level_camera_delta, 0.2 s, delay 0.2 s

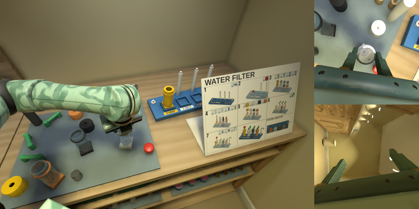R 113 681 -375, -77 -29 -57, 45 -88 -16, 110. L -120 431 320, -18 92 36, 90 0 45, 44. Base. Camera 1426, 0 71 71, 100 0 0

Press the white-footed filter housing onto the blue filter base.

R500500500 L560436555501531500489 B500500500
